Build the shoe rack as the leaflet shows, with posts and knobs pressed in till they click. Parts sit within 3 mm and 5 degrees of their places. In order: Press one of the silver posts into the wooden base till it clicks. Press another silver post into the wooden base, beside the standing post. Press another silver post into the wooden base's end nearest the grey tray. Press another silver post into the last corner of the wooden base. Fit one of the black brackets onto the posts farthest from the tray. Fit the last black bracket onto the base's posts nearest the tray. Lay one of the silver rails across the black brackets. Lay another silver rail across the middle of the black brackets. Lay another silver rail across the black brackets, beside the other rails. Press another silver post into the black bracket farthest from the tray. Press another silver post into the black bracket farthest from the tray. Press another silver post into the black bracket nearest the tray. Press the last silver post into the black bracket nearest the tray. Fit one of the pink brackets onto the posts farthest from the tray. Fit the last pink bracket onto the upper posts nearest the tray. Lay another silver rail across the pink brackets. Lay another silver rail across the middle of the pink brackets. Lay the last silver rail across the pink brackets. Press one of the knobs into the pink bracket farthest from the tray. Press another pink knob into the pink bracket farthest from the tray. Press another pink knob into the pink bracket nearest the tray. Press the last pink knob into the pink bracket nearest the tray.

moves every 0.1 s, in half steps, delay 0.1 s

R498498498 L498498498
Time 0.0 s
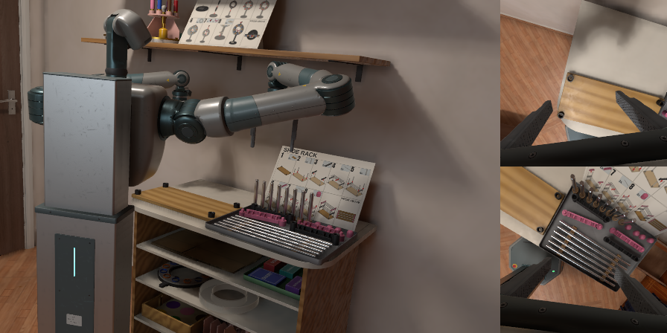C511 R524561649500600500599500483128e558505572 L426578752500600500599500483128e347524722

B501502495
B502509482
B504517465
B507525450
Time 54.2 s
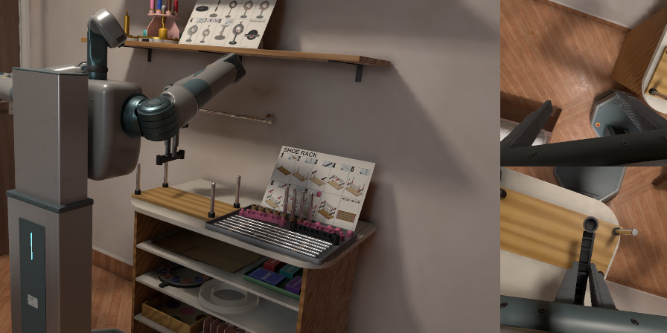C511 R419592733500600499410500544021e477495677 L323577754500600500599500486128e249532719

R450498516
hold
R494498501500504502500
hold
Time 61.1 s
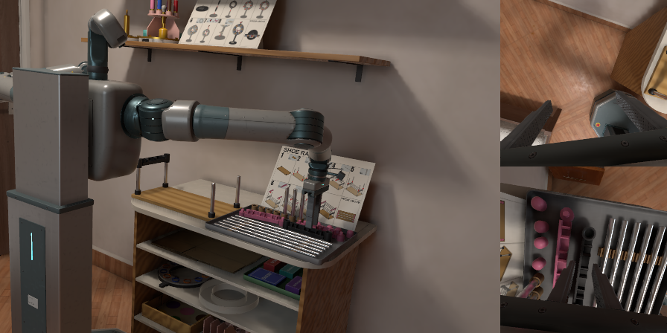C511 R565629646500600500445500416034e540530571 L323577754500600500599500486128e249532718

R488544504
R496534501
hold
hold
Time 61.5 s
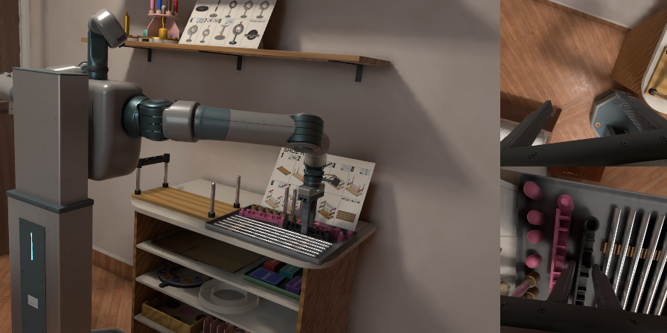C511 R563635647500600499445500416034e540533573 L323577754500600500599500486128e249531718

hold
R500498498500500500466
hold
hold
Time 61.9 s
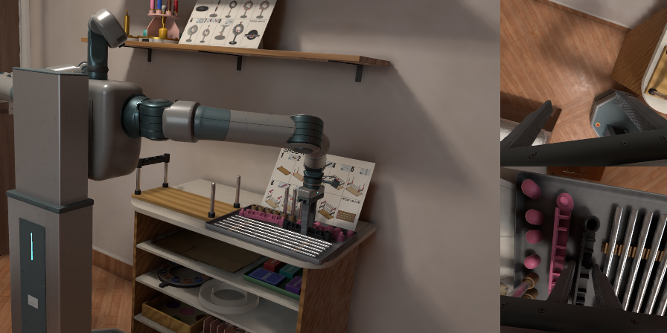C511 R563636647500600500445500416026e540534573 L323577754500600500599500486128e249531718

hold
R498494498
R498466498
R494436501502502500500
R479416509502510500500
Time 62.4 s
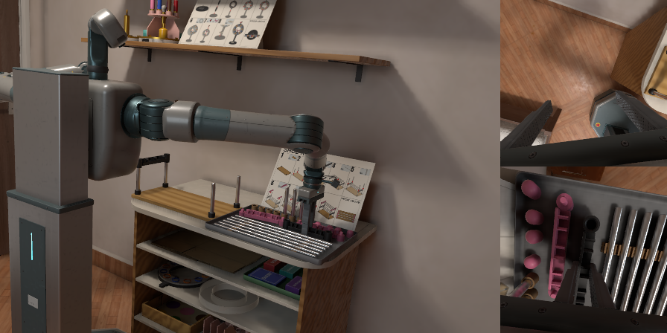C511 R563635647500600499445499416021e540534573 L323577754500600500599500486128e249531718

R460416516500522500500
R443430525500532500500
R434446530498542500500
R428458531500546500500e502478524
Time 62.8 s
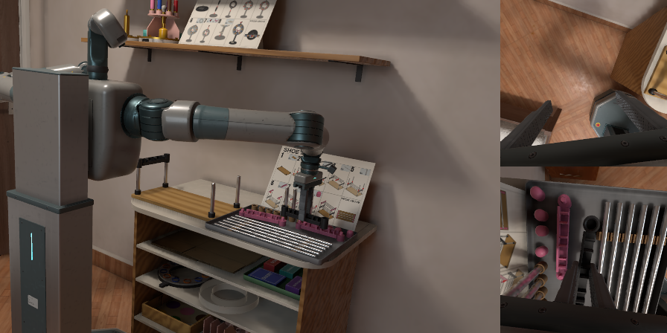C511 R558622650500600500437500422021e540530570 L323577754500600500599500486128e249531718

R426462534500548500500e502476528
R426462532500548502500e502480528
R424462532500548502500
R424464532500548502500
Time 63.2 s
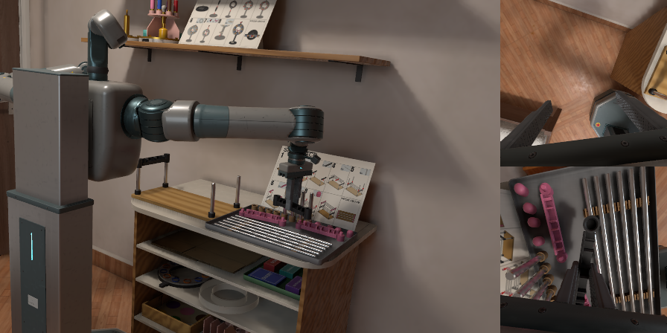C511 R546616656501600500419501442021e540527573 L323577754500600500599500486128e249532719

R424464534500548500500
R426464534500548500500
R426464532500548500500
R426464532500548502500e500478542
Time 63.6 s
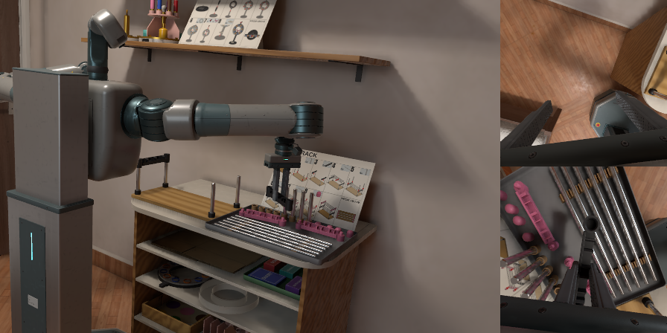C511 R534610661500600500406500466021e540524578 L323577754500600500599500486128e249532718

R426464532500548502500e499474547
R426464532500548500500e498470551
R424464532500548500500e496472555
R424464534500548500500e495470557
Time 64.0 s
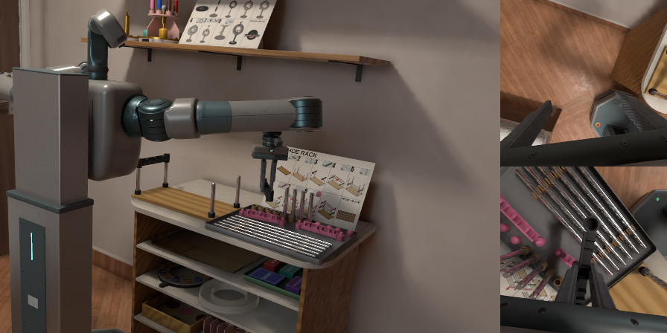C511 R523605666500600500401500490021e540520585 L323577754500600500599500486128e249532718

R426464534500548500500
R426466534500548500500
R424470532500548502500
R422476534502548502500
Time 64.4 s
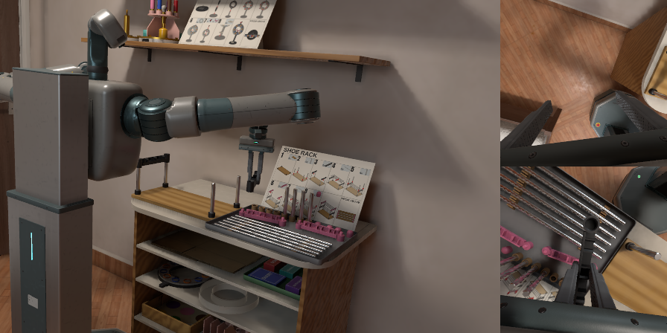C511 R510599673501600499402501521021e539516595 L323577754500600500599500486128e249532718

R422484534502548500500
R428492531500544500500e484478569
R439496526500536500500e485478559
R460496516500524502500e488486540
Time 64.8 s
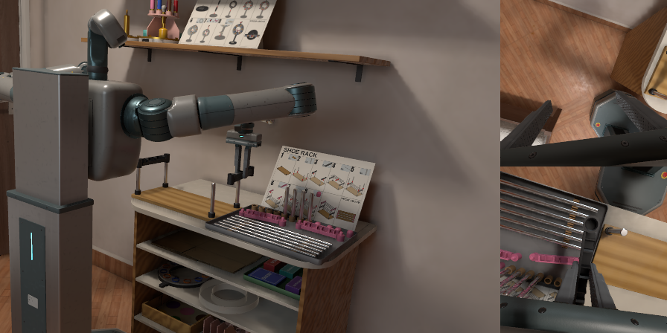C511 R497596679501600500411501546021e537512606 L323577754500600500599500486128e249532718

R479498507
hold
hold
hold
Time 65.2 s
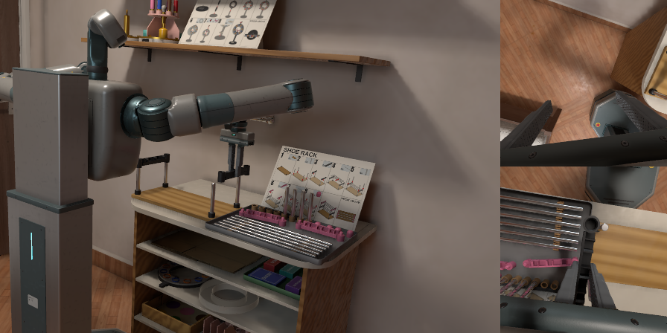C511 R492596681500600500417500555021e536510610 L323577754500600500599500486128e249532718

hold
R485498506
R470500517
R461504522
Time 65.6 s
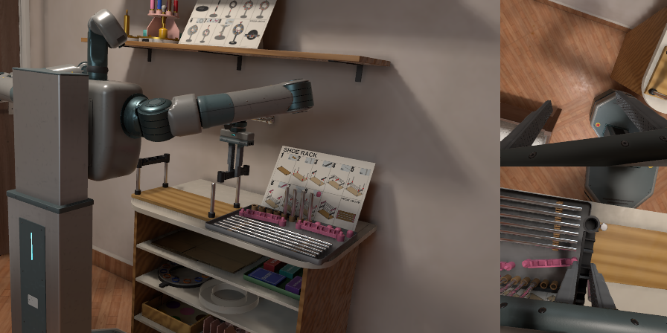C511 R491596682500600500417500555021e536510611 L323577754500600500599500486128e249532718

R463512522
R474520514
R487528506
R496534499
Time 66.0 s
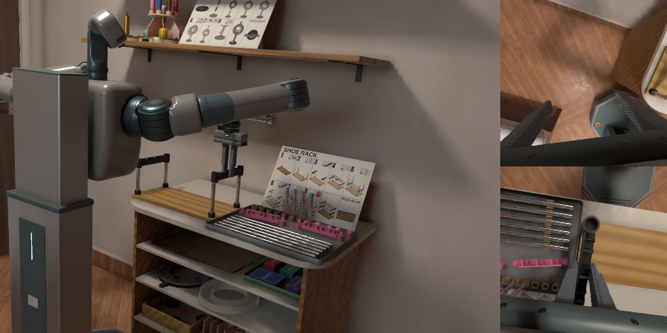C511 R485598685500600500417500555021e534510618 L323577754500600500599500486128e249532718

R499534496
R500524498
R500512498
hold
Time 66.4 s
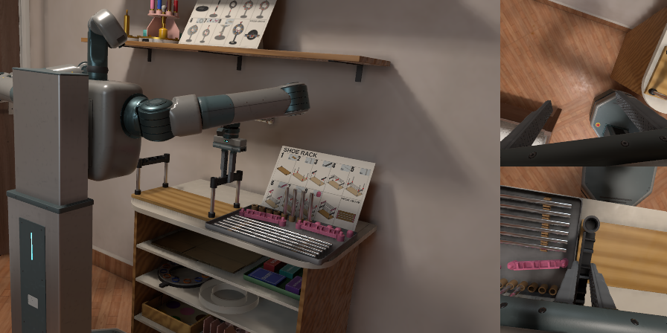C511 R485603685500600500417500555021e534513619 L323577754500600500599500486128e249532718

hold
R500504498500500500515
hold
hold
hold
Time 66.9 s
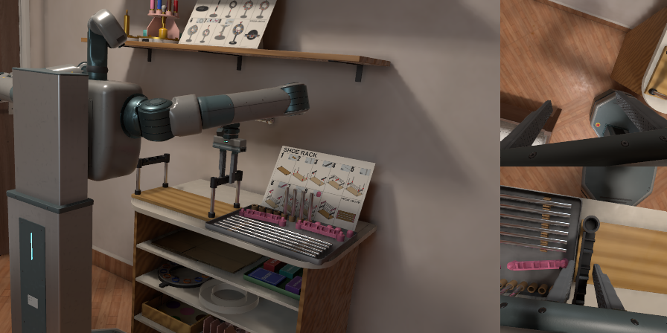C511 R485604685500600500417500555036e534514620 L323577754500600500599500486128e249532718

R501480496
R503452495
R511436490502494500500e499466478
R522438483500484500500
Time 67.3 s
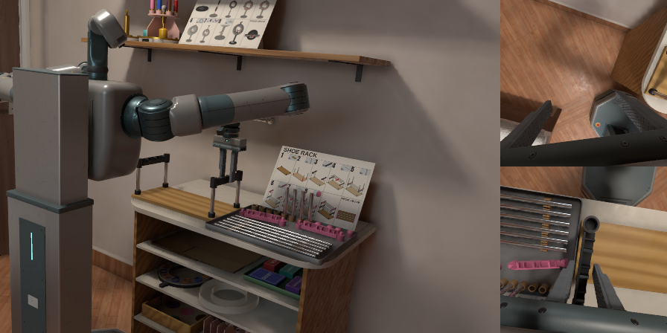C511 R485601685500600500417500555036e534512619 L323577754500600500599500486128e249532718

R533454475500472500500
R538474472500464500500
R542490471500458500497
R542500471500456500500
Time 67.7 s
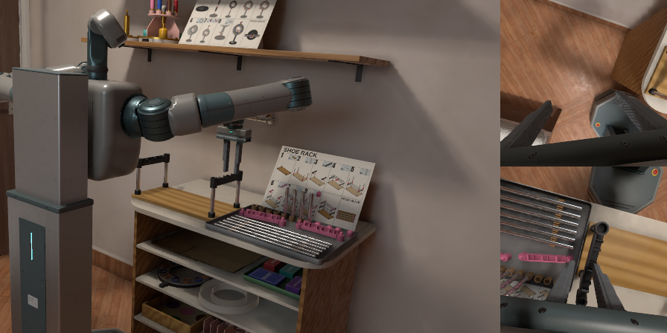C511 R489593682500600500410500544036e535509612 L323577754500600500599500486128e249532718

R542508471500454500500
R542514469500454500500
R540520472500454500500
R538526474500452500500e509518466
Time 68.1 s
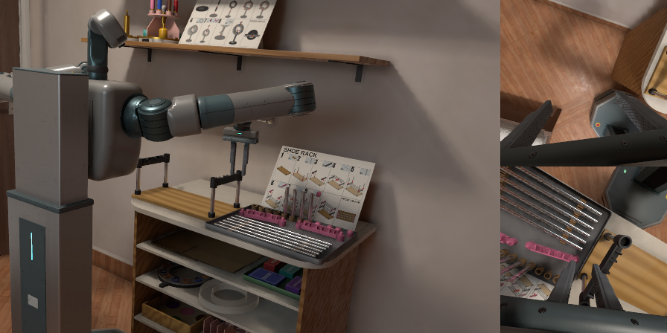C511 R496594678500600500402500520033e537512605 L323577754500600500599500486128e249532718

R537530474500452500500
R535532474500452500500
R533534475500452498500
R533534477500452498500
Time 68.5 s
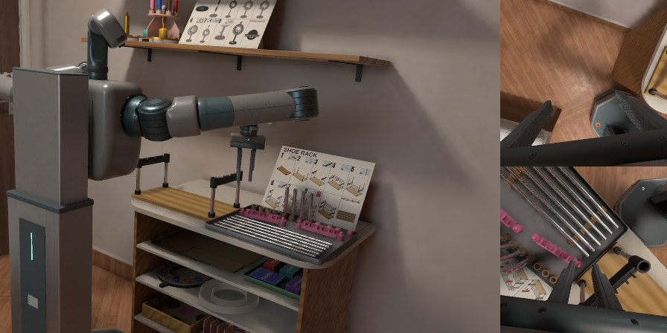C511 R502599674499600500400499492033e539515598 L323577754500600500599500486128e249531718

R533534477500454500500
R533534477500454500500
R533534477500454500500
R531534477502452500500
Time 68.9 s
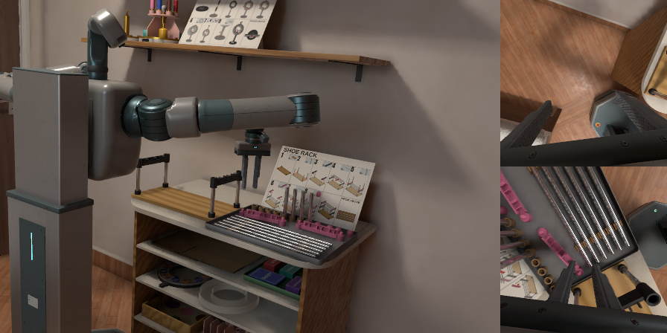C511 R508604670500600500406500466033e540520594 L323577754500600500599500486128e249531718

R533534477502452500500
R533534477500452500500e502514475
R533534477500452500500
R533534477500454500500
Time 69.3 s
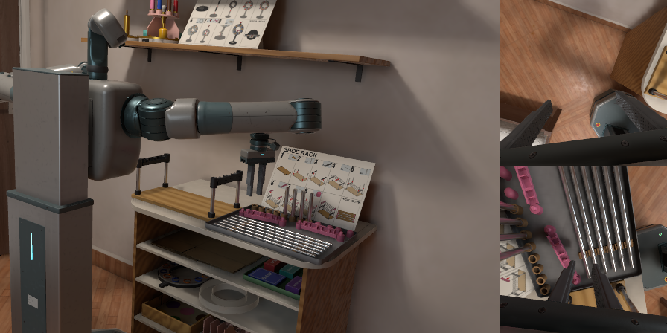C511 R513610667500600500419500441033e541523588 L323577754500600500599500486128e249531718

R531532477500454500500
R529530477500456500500
R524524482500464500500
R515514490
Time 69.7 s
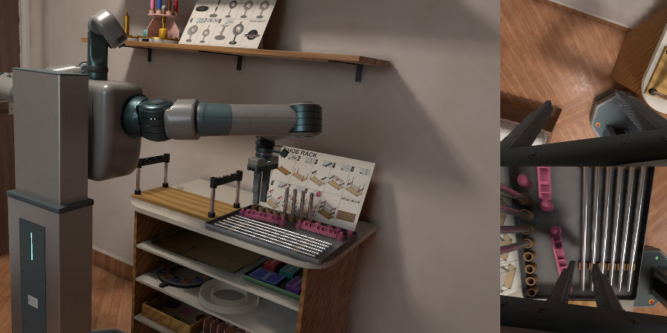C511 R518616663500600500437500422033e541526584 L323577754500600500599500486128e249532718

hold
hold
hold
hold
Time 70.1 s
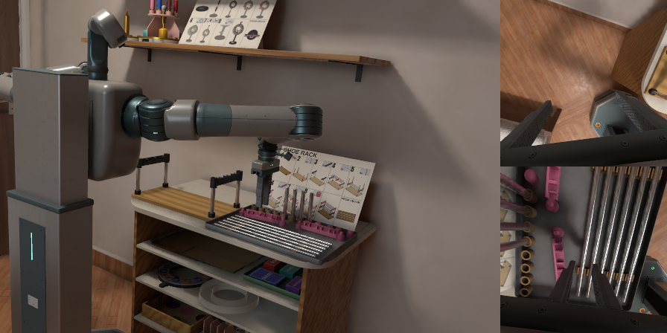C511 R520618662500600500445499417033e541527583 L323577754500600500599500486128e249532718

R522508483502500500483
R547518464
R575528446e495514444
R588534440
R582540443500500498500
